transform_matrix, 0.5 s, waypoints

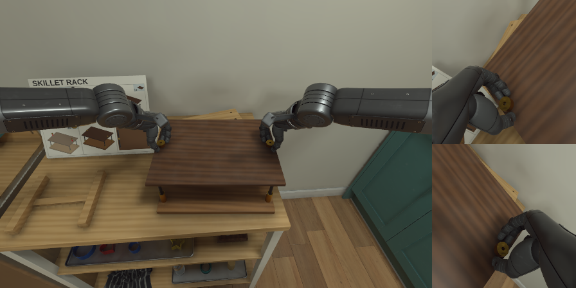R 537 -163 691, 0 0 -100, 95 32 0, 31, tips 15 24 125, 24 70 126, 6 69 125, -10 41 64, -22 40 58. L 535 170 690, -1 0 -100, -95 33 1, 29, tips 15 -25 124, 23 -69 125, 6 -69 125, -10 -41 62, -22 -40 56. Base. Head 0 44. Camera 76 0 1128, 72 0 -69, 0 -100 0
right matrix: -0.322 0.947 -0.002 0.537 0.947 0.322 -0.001 -0.163 0.000 -0.002 -1.000 0.691; gripper: 0.031; thumb: 0.015 0.024 0.125; index: 0.024 0.070 0.126; middle: 0.006 0.069 0.125; ring: -0.010 0.041 0.064; little: -0.022 0.040 0.058
left matrix: -0.327 -0.945 -0.006 0.535 -0.945 0.327 0.001 0.170 0.001 0.006 -1.000 0.690; gripper: 0.029; thumb: 0.015 -0.025 0.124; index: 0.023 -0.069 0.125; middle: 0.006 -0.069 0.125; ring: -0.010 -0.041 0.062; little: -0.022 -0.040 0.056
base: 0.000 0.000 0.000
head: 0.002 0.761

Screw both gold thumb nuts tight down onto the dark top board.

right matrix: -0.820 0.572 -0.005 0.538 0.572 0.820 -0.002 -0.164 0.003 -0.005 -1.000 0.691; index: 0.023 0.070 0.126; ring: -0.010 0.040 0.065; little: -0.022 0.040 0.059
left matrix: 0.486 -0.874 -0.001 0.537 -0.874 -0.486 -0.001 0.169 0.000 0.001 -1.000 0.690; ring: -0.010 -0.041 0.065; little: -0.021 -0.039 0.059
